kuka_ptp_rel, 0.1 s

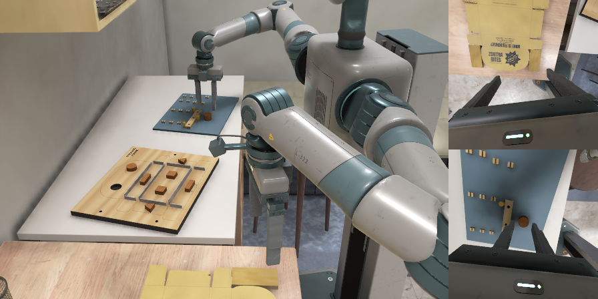R joints 65 100 -74 122 89 -81 -46, 357 -565 66, 0 0 -100, -94 35 0, 47. L joints 107 78 -84 141 110 -101 65, 355 364 207, 0 0 -100, 0 -100 0, 128. Torso joints 698. Base. Camera 516 980 761, -12 -86 -50, -99 16 -3

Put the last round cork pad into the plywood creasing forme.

R: PTP_REL {A1 -0.03, A2 0.05, A3 -0.01, A4 0.00, A5 0.00, A6 0.04, A7 -0.05}
